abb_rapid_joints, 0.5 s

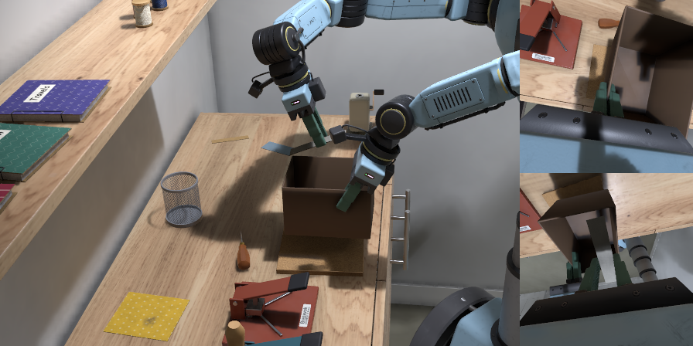R joints 98 26 -98 57 -61 97 74, 535 -179 230, -27 25 -93, -67 -74 0, 25. L joints 107 0 -128 72 -71 34 21, 566 -70 141, 34 -33 -88, -71 -70 -1, 2. Torso joints 339. Camera 1313 828 893, -46 -73 -50, -82 56 -7
T_ROB_R: MoveAbsJ [98.2,26.4,-97.6,57.3,-61.2,96.7,74.1], vmax, fine, tool0;
T_ROB_R: g_MoveTo 25.4;
T_ROB_L: MoveAbsJ [106.8,0.1,-128.1,72.5,-70.8,34.5,21.2], vmax, fine, tool0;
T_ROB_L: g_MoveTo 2.3;
Set_torso [338.5];

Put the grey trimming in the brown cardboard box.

T_ROB_R: MoveAbsJ [94.5,20.3,-97.4,47.6,-60.6,95.7,73.2], vmax, fine, tool0;
T_ROB_R: g_MoveTo 23.4;
T_ROB_L: MoveAbsJ [106.8,0.2,-128.0,72.6,-70.8,34.4,21.2], vmax, fine, tool0;
T_ROB_L: g_MoveTo 0.0;
